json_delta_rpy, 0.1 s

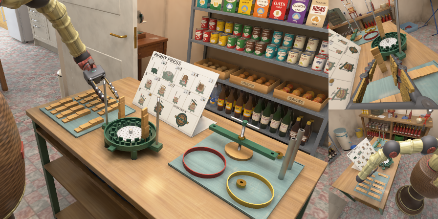R 557 330 121, 28 -85 -45, -95 -20 -22, 41. Base. Camera 314 -772 678, 37 79 -48, 91 -40 4

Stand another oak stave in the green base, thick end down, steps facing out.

{"arm": {"position": {"x": 0.9, "y": -2.1, "z": 8.3}, "rotation": {"roll": 5.9, "pitch": -1.0, "yaw": -5.5}, "grip": 0.18}}
